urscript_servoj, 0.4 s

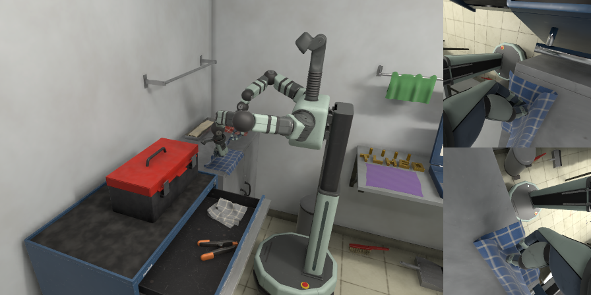R joints 112 29 63 109 50 -12 159, 484 -68 987, 64 36 -68, -73 2 -68, 0, tips 13 32 105, 18 41 105, 3 38 106, -11 39 102. L joints 112 47 61 106 53 -21 133, 494 167 991, 59 -49 -65, 73 -2 68, 0, tips 13 -32 105, 18 -42 106, 3 -39 106, -10 -38 103. Torso joints 797. Base. Camera -22 1515 1734, 30 -85 -44, -94 -35 2
servoj([1.9494, 0.5018, 1.0962, 1.8945, 0.8773, -0.2068, 2.7765]) # right
rq_move(255) # right
set_thumb([0.013, 0.032, 0.105]) # right
set_index([0.018, 0.041, 0.105]) # right
set_middle([0.003, 0.038, 0.106]) # right
set_ring([-0.011, 0.039, 0.102]) # right
servoj([1.9566, 0.8144, 1.0580, 1.8496, 0.9194, -0.3597, 2.3144]) # left
rq_move(255) # left
set_thumb([0.013, -0.032, 0.105]) # left
set_index([0.018, -0.042, 0.106]) # left
set_middle([0.003, -0.039, 0.106]) # left
set_ring([-0.010, -0.038, 0.103]) # left
set_torso([0.797])
set_base([0.000, 0.000, 0.0000])

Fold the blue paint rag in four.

servoj([1.9289, 0.5229, 1.0877, 1.9791, 0.8645, -0.1449, 2.8167]) # right
set_thumb([0.014, 0.047, 0.100]) # right
set_index([0.017, 0.033, 0.102]) # right
set_middle([0.004, 0.034, 0.103]) # right
servoj([1.9385, 0.8593, 1.0459, 1.9486, 0.9017, -0.2988, 2.3480]) # left
set_thumb([0.014, -0.046, 0.101]) # left
set_index([0.017, -0.034, 0.102]) # left
set_middle([0.003, -0.034, 0.104]) # left
set_ring([-0.010, -0.038, 0.102]) # left
set_base([0.000, 0.000, 0.0001])
